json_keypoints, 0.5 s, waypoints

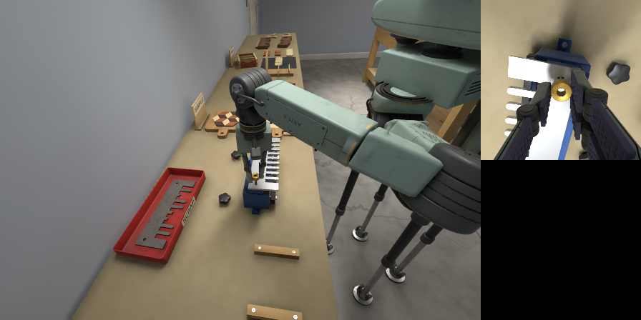R 610 -66 141, 0 0 -100, 94 -33 0, 20. Base. Camera 776 344 565, -22 -73 -65, -93 36 -8
{"arm": {"points": [610.8, -65.7, 260.8, 591.6, -59.1, 140.9, 629.3, -72.3, 140.7]}, "base": [0.0, 0.0, 0.000]}

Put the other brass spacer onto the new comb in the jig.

{"arm": {"points": [610.3, -65.1, 237.6, 600.5, -61.8, 117.7, 619.4, -68.4, 117.6]}}
